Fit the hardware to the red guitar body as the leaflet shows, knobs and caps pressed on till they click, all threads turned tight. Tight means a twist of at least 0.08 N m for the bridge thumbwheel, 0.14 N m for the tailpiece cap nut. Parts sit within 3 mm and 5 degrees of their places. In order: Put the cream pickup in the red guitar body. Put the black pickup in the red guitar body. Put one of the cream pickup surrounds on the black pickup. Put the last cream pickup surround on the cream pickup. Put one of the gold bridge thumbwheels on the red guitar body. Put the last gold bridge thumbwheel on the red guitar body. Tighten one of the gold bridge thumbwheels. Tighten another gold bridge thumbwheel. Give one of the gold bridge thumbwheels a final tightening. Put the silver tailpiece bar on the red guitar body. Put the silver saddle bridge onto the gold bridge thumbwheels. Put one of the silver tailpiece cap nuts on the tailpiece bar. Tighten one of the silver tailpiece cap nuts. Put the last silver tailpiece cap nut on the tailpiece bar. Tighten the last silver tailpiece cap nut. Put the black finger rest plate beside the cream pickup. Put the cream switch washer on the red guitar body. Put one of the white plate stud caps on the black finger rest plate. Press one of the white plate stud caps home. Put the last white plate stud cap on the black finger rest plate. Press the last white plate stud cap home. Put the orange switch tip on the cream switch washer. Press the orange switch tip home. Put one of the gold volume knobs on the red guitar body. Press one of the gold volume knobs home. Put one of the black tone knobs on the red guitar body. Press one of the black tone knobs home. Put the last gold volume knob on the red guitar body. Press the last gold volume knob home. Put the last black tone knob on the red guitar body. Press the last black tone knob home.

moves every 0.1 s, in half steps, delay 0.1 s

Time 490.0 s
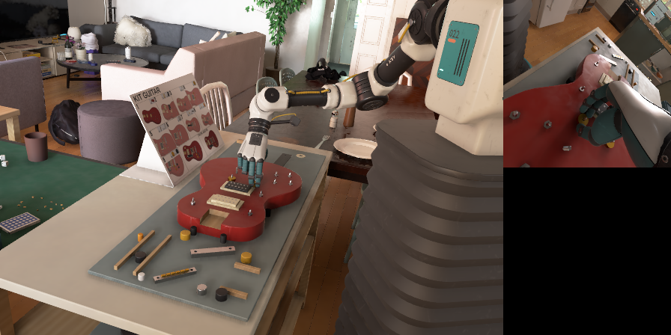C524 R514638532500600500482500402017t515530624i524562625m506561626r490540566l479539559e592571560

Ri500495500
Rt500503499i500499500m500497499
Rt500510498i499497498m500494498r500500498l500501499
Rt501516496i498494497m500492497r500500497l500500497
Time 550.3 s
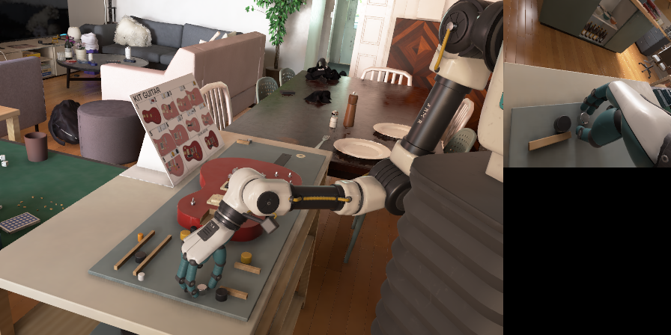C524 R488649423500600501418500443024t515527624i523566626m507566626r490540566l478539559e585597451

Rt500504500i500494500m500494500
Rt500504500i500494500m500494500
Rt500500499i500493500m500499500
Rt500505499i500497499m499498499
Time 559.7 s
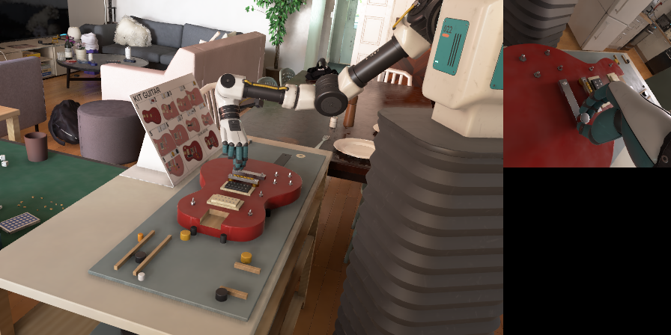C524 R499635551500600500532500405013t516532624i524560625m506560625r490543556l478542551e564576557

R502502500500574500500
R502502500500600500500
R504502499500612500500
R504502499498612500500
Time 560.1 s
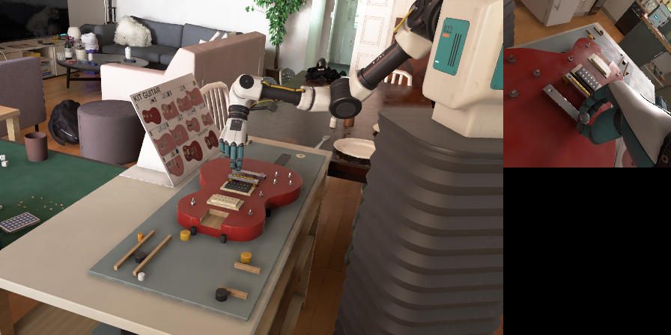C524 R499635551500600501481501402013t515533624i524560625m506560625r490543556l478542551e576580566

R502502498498608500500
R502502498500604500500
R502502498500604502500
R502502498500604502500
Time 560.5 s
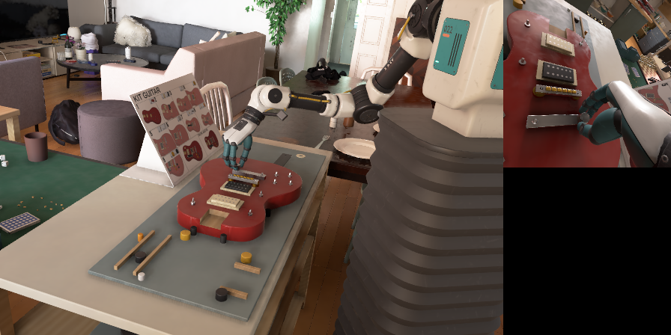C524 R499635551501600500421501439013t515533624i524560625m506560625r490543556l478542551e594584572

R502502498500604500500
R502502498502608500500
R500502498502612500500
R500502498502616500500
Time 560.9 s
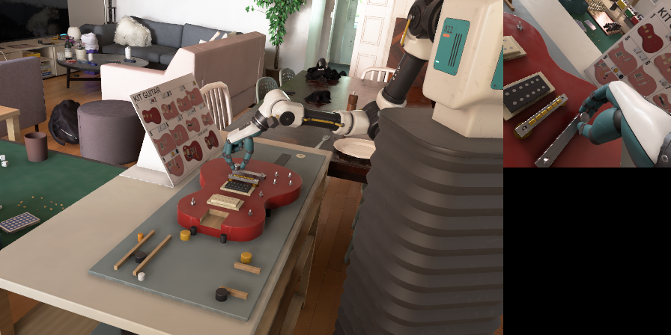C524 R500635551500600499400500506013t515533624i524560625m506560625r490543556l478542551e603593558

R500502498502618500500
R500502498502618498500
R500502498502620498500
R500502498502620498500
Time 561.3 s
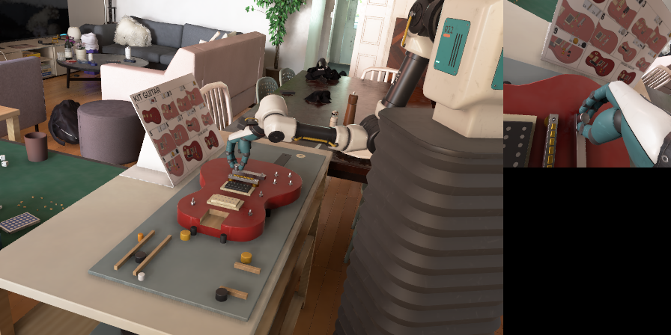C524 R499635550500600499434501575013t515532624i524560625m506560625r490543556l478542551e597597537

R500502498502620500500
R500502498502618498500
R502500498502612498500
R502500498502594498500
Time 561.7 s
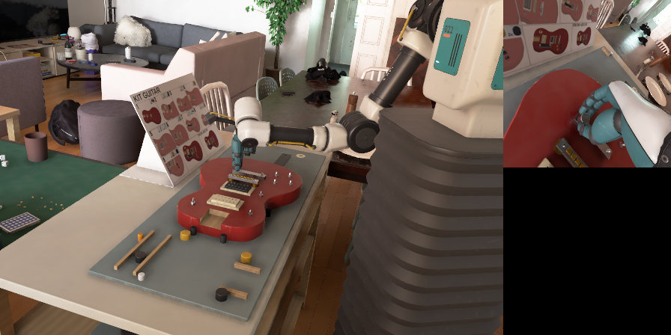C524 R499635550499600499508501600012t514532624i524560625m506560625r490543556l478542551e580592526

R502500500502566498500
R502500500500536498500
hold
hold
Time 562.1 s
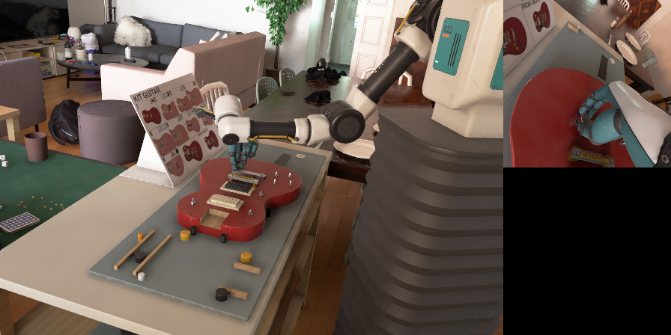C524 R499635550500600500546500589013t514532624i524560625m506560625r490543556l478542551e568586524

Rt504515495
R502500498500494500500t502507498i499495499m500497499
R502500498500484500500t500499500i500501500m500501500
R502500498500458500500t500498500i500502500m500503500
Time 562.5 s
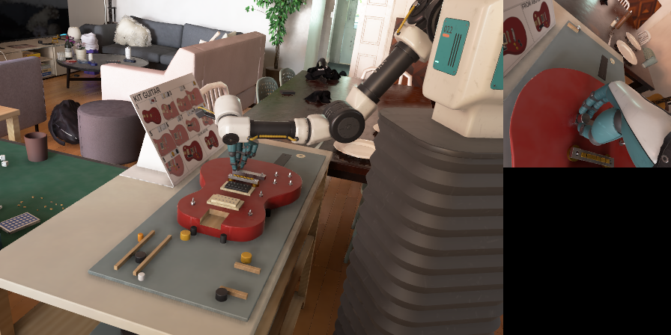C524 R499635550500600499544500590014t514532624i524560625m506560625r490543556l478542551e568586524

R502498498500430500500t500496500i500504500m500504500
R504496497500402502500t500495500i500506500m500506500r500498502l500499502
R504494497500384502500t501497500r500499504
R506496499500374502500r500497504l501498505
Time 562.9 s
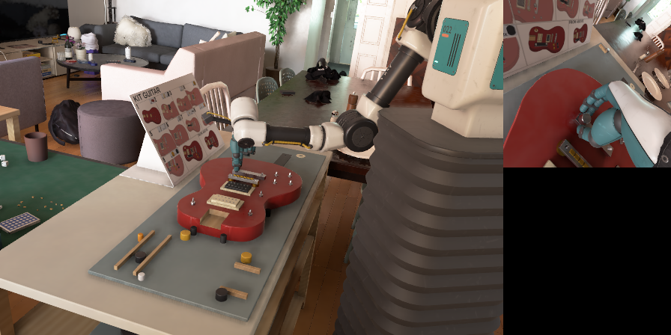C524 R499635550500600499494501600024t514527624i524566625m506566625r490542557l478541552e578592525

R504496501500372502500r500499505l500499503
R504496501500374502500r500500504l501498503
R502496500500374502500r500500504l501499503
R500496500500378502500r500500502l501499503
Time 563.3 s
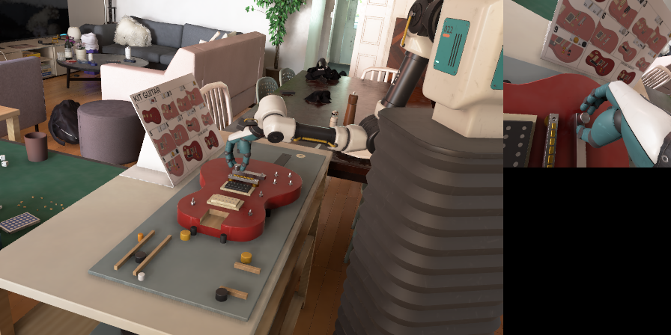C524 R500635551501600500420501560026t515527624i524567625m506568626r490541563l478539556e597597536

R500496500498382502500r500500502
R500496498498386500500r500500502l500500502
R502496498498390500500
R500496498498394500500
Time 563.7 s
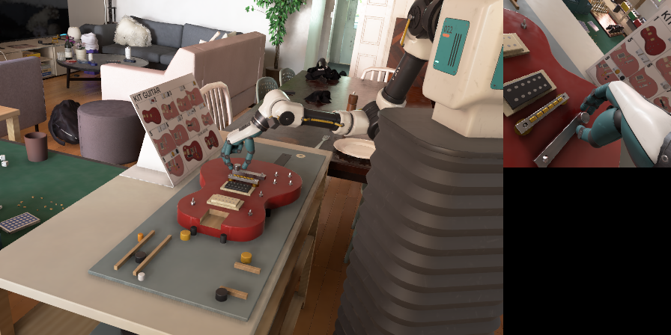C524 R500635551501600501401501484026t515527624i524567625m506568626r490540566l479539559e603593558

R500496500496396501500
R498496500496398499500
R500496500498396498500
R498496498498396498500
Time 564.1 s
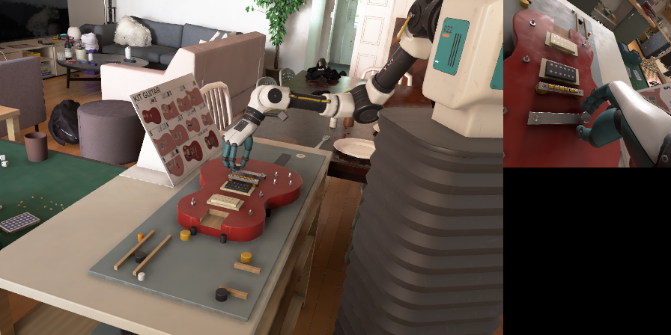C524 R500636551500600501435501424026t515527624i524567625m506568626r490540566l479539560e595584572

R498494498498392500500
R500494498498386498500
R502494498498392498500
R501492496497414496500
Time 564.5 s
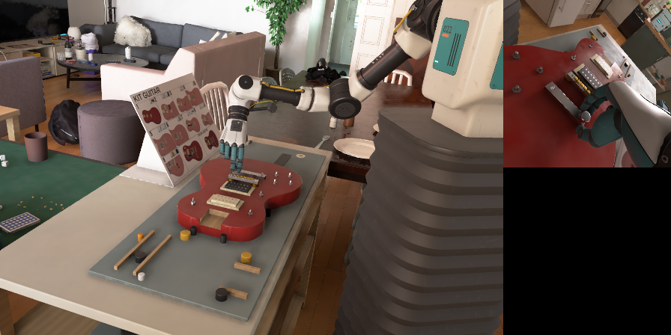C524 R499636551499600500504500400026t515527624i524567625m506568626r490540566l479539560e576580565

R503492495500442498500
R504492497500472498500
hold
R504496499
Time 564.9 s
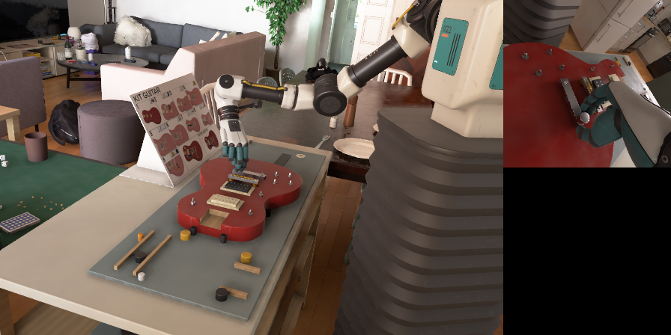C524 R499635551500600499537499407026t515527624i524567625m506568626r490540566l479539560e563576556

hold
hold
hold
Rt500504500i500495500m500495500
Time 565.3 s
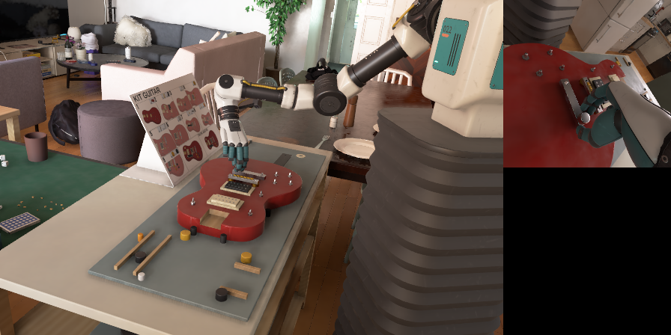C524 R499635551500600499537499407026t515527624i524567625m506568626r490540566l479539560e563576556

hold
Rt500504500i500495500m500494500
Rt500503501i500495500m500494500
Rt500503500i500495500m500494500
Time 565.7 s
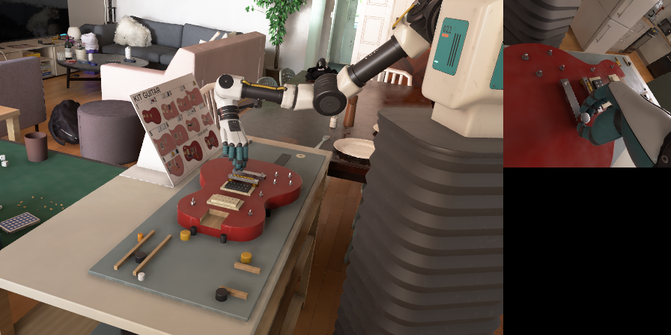C524 R499635551500600499537499407017t515530624i524562626m506562626r490540566l479539560e563576556

Rt501500500i500498500m500499500
Rt501507498i499496499m500497498r500500499l500500499
Rt501513495i499494497m500494496r500500497l501500497
Rt502517494i498492497m499492496
Ri498492497r500500497l501501497
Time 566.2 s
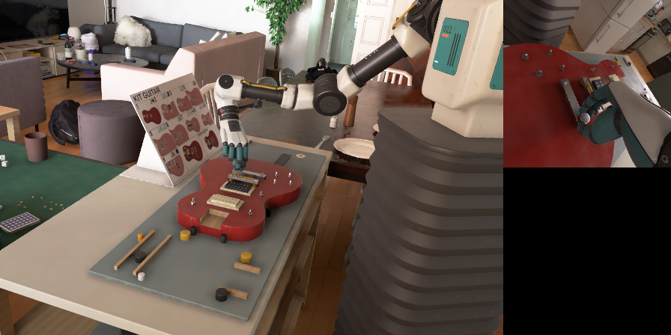C524 R499635551500600499537499407013t514532624i524561625m506560625r490540564l479539558e563576556

R502494500502508500500t502516495i498491497m499492497r500500497l501500497
R502494500502528500500i499490497m500492497r500500497l500500498
R502496500500556500500r500500497l500500498
R504496501500586502500
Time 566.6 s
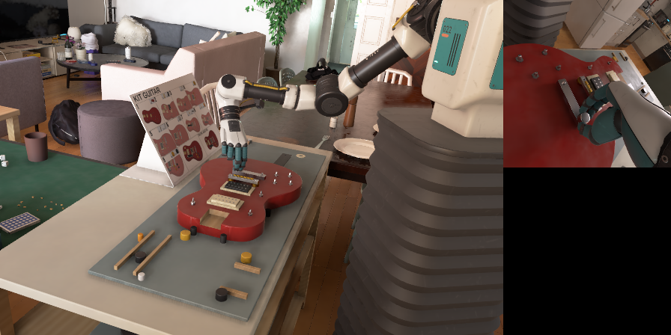C524 R499635551501600500525500403012t514533624i524560625m506559625r490540561l479539555e564577557

R504496501500606502500r500501497l500501498
R506496499500612500500
R504496497500610500500
R504496497500606500500t503515495r499501498l500501499
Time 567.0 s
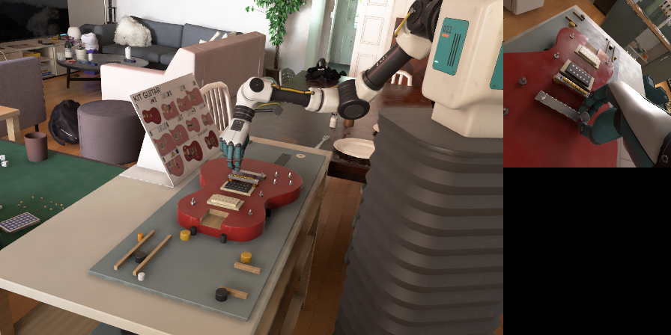C524 R499635551501600500457500410012t514533624i525560626m506560625r490541558l479540553e583581570

R504496497500604502500
R503496495500604502500
R503496495500604502500
R501496496500604502500
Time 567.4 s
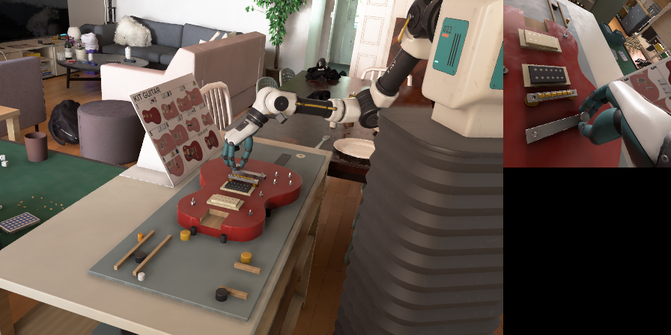C524 R499635551501600500409500459012t514533624i525560626m506560625r490542556l478541552e599587569

R501496496500608500500
R501496496502612500500t504515495r500501499l500501499
R501496496502616500500
R499496496502618500500
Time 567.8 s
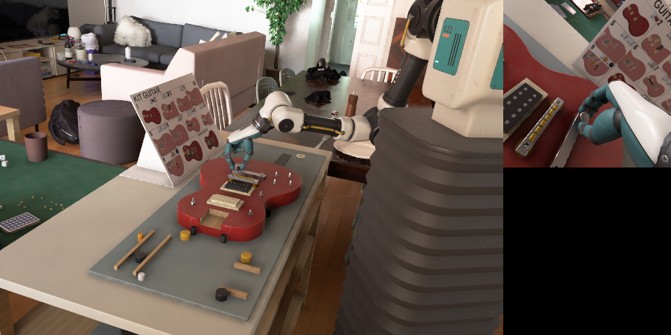C524 R500635551500600499405501530012t514533624i525560626m506559625r490542556l478542551e603595551

R499496496502620500500
R499496496502620498500
R497496496502620498500
R497496496502620498500
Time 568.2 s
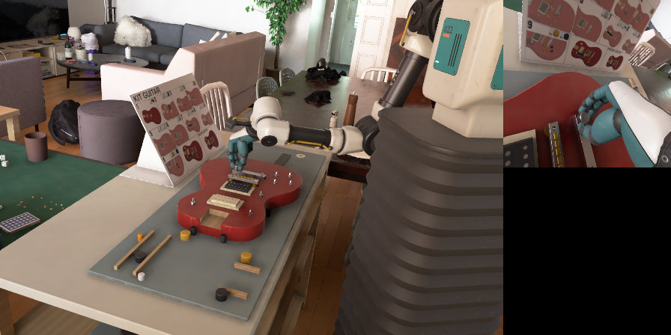C524 R500636551500600499456501590012t514533624i525560626m506559625r490543556l478542551e593597532

R497494496502620500500
R497494496502608500500
R498494498502584498500t505516495
R498494498500554498500
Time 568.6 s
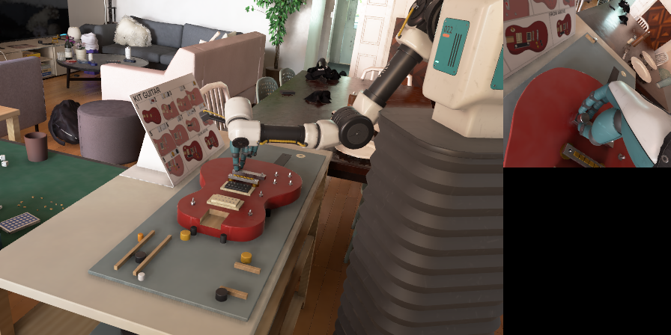C524 R500636550499600500530500595012t514533624i524560625m506559625r490543556l478542551e574590524

R498494498500528500500
hold
hold
hold
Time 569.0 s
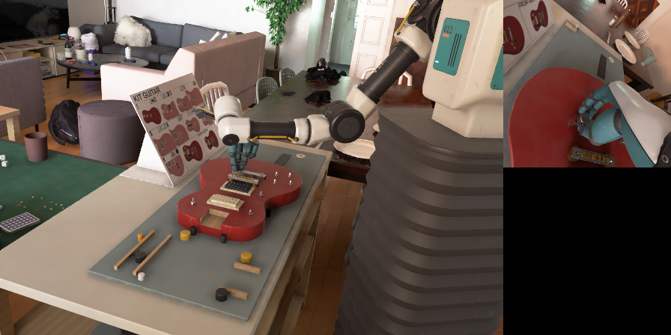C524 R500636550500600500546500589012t514532624i524560625m506559625r490543556l478542551e568586524

R498494498500494500500t503509497i498495498m500496498
R498494498500484500500t500501500i500499500m500499500
R500494498500458500500t500498500i500502500m500502500
R500496498498428502500t500496500i500504500m500504500
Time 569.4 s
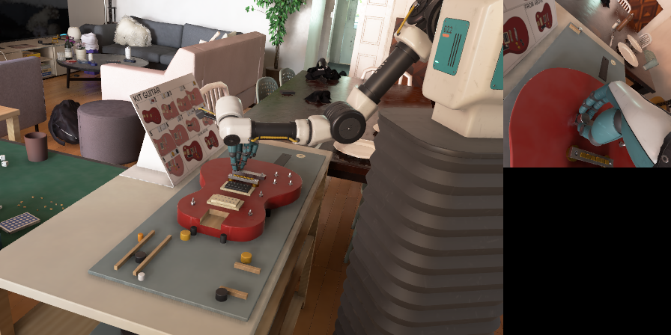C524 R499635550500600500540500592014t514531624i524561626m506560626r490543556l478542551e569586524

R502496498498400502500t501494500i500507500m500507500r500499502l500499501
R504496497500384500500t501496500m500507499r500499504l500498504
R504496499502376502500i500503500r500498507l501497504
R504498499500374502500m500501500r500499506l501499505
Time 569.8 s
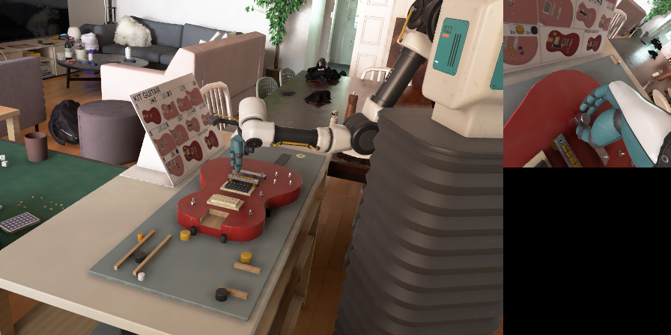C524 R499635550501600499473501596027t515526624i524568626m506568625r490541559l478540553e584594526

R504498499500372502500
R502496500500372502500r500500502l500500503
R502496500500376502500r500500502
R502498500498380500500r500500502l500500502
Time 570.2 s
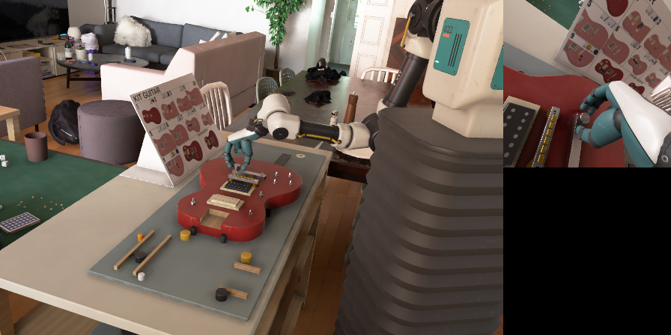C524 R499635551501600500409500542027t515526624i524568626m506568625r490540564l478539558e600597541

R502498498498386500500
R500498498498390500500l501500501
R500496498498394500500
R500496500496396499500
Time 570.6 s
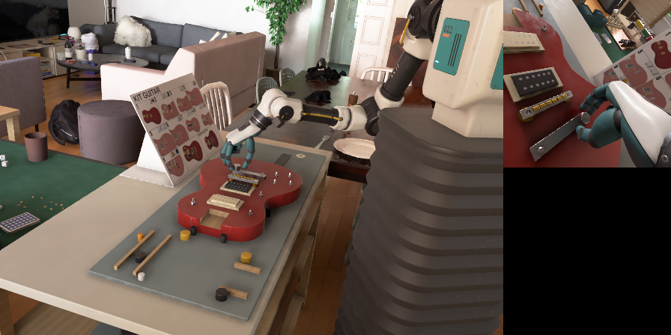C524 R500635551500600501406500467027t515526624i524568626m506568625r490541566l479539559e602590563

R500496500496398499500
R498496500498398498500
R498496498498396500500
R498496498498390498500
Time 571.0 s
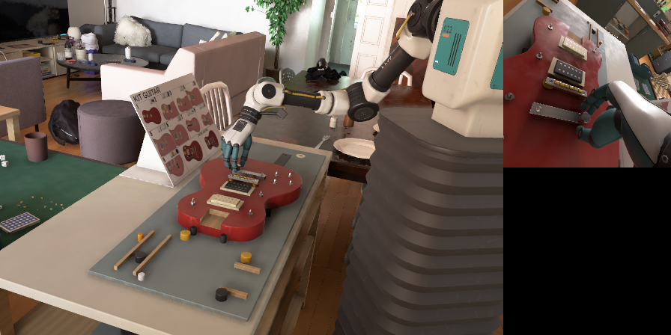C524 R499636551500600501450501414027t515526624i524568626m506568625r490541566l479539559e591583572

R500496498498386498500
R501494496498392498500
R501492496498414498500
R503492495499444496500
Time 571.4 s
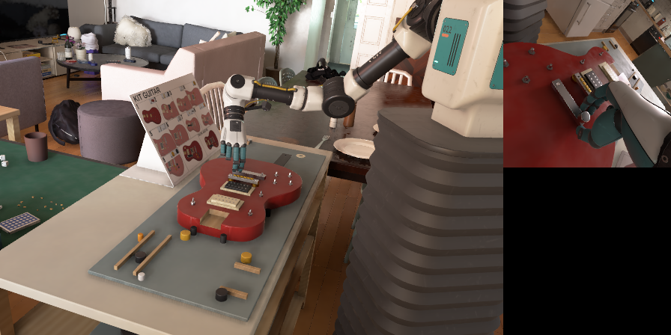C524 R499636551499600500520500402027t515526624i524568626m506568625r490541566l479539559e570579562

R504494497501474496500
hold
R504496499500498500500
hold
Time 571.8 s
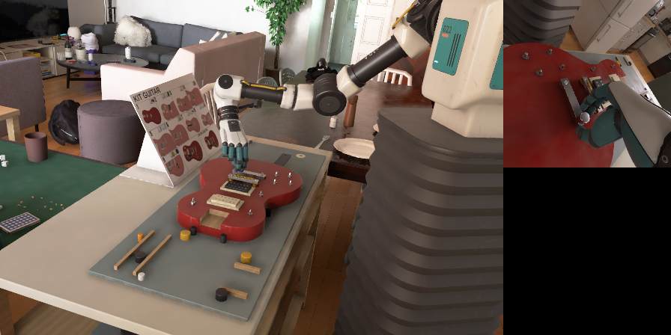C524 R499635551500600500537500407027t515526624i524568626m506568625r490541566l479539559e562576556

hold
Rt500504501i500494500m500495500
hold
Rt500504500i499494500m500495500
Rt500506500i499494500m500495500
